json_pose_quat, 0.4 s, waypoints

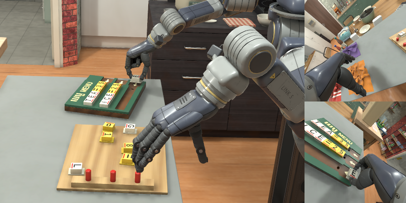R 382 -355 48, 1 -1 -100, 94 -33 1, 13, tips 16 27 124, 16 65 125, 7 45 63, -11 43 56, -22 42 51. L 428 548 249, 0 0 -100, -100 0 0, 96, tips 15 12 123, 21 -106 124, 4 -106 125, -13 -107 122, -28 -104 102. Base. Camera 596 1319 716, -15 -90 -41, -99 14 5
{"right": {"position": [0.382, -0.355, 0.048], "rotation": [0.006, 0.815, 0.579, 0.002], "gripper": 0.013, "thumb": [0.016, 0.027, 0.124], "index": [0.016, 0.065, 0.125], "middle": [0.007, 0.045, 0.063], "ring": [-0.011, 0.043, 0.056], "little": [-0.022, 0.042, 0.051]}, "left": {"position": [0.428, 0.548, 0.249], "rotation": [0.001, 0.707, -0.707, -0.001], "gripper": 0.096, "thumb": [0.015, 0.012, 0.123], "index": [0.021, -0.106, 0.124], "middle": [0.004, -0.106, 0.125], "ring": [-0.013, -0.107, 0.122], "little": [-0.028, -0.104, 0.102]}, "base": [0.000, 0.000, 0.000]}

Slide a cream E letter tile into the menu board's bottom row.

{"right": {"position": [0.382, -0.354, 0.040], "rotation": [0.006, 0.813, 0.583, 0.002], "gripper": 0.000, "thumb": [0.017, 0.040, 0.121], "index": [0.017, 0.052, 0.121], "ring": [-0.010, 0.043, 0.056], "little": [-0.022, 0.041, 0.051]}}
